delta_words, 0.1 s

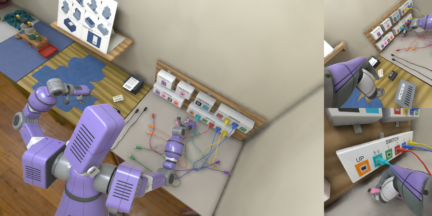R 323 1237 627, -1 72 69, 100 -1 2, 4, tips 16 34 125, 16 61 127, 6 44 75, -10 40 66. L -350 988 607, 1 100 0, -77 1 -64, 15, tips 15 -25 124, 15 -68 125, 6 -43 75, -10 -40 67. Base. Camera 1251, 9 86 50, 99 -10 0

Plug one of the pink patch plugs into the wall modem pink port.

R down 4 tipaway 0 close 4t500514495i502484494m501500497r500500498 L right 0 open 1t500501500i501500500m500500500r500500500 B500500500
